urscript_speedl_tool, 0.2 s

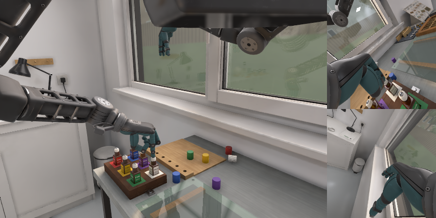R 6 11 1035, 0 100 0, -27 0 96, 96, tips 15 -12 123, 21 106 124, 4 106 125, -13 107 122. L -48 327 633, 31 95 4, -94 31 -9, 0, tips 21 -44 80, 17 -48 125, 6 -44 74, -10 -40 66. Camera 432, -1 27 96, 100 3 0

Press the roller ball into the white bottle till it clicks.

speedl(in_tool([0.000, 0.000, 0.000, 0.00, 0.00, 0.00]), a=5) # right
rq_move(0) # right
set_thumb([0.000, 0.000, 0.000]) # right
set_index([0.000, 0.000, 0.000]) # right
set_middle([0.000, 0.000, 0.000]) # right
set_ring([0.000, 0.000, 0.000]) # right
speedl(in_tool([-0.003, 0.022, 0.037, 0.00, 0.00, 0.00]), a=5) # left
rq_move(255) # left
set_thumb([0.000, 0.000, 0.000]) # left
set_index([0.000, 0.000, 0.000]) # left
set_middle([0.000, 0.000, 0.000]) # left
set_ring([0.000, 0.000, 0.000]) # left
